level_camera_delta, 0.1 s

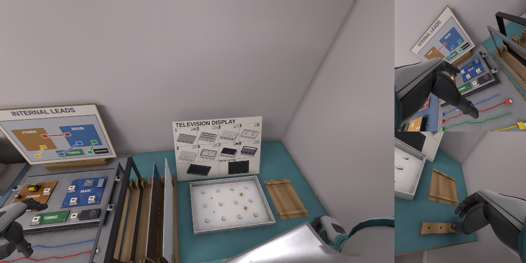R 424 669 153, 0 100 0, 44 0 90, 22, tips 15 28 124, 24 65 125, 6 65 125. L -448 505 132, 0 100 0, 34 0 -94, 96, tips 15 12 123, 21 -106 124, 4 -106 125. Base. Head -20 45. Camera 751, 0 70 71, 100 0 0

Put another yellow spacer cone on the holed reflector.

R518510489500500500501t500500500i500500500m500500500 L500500500 B500500500
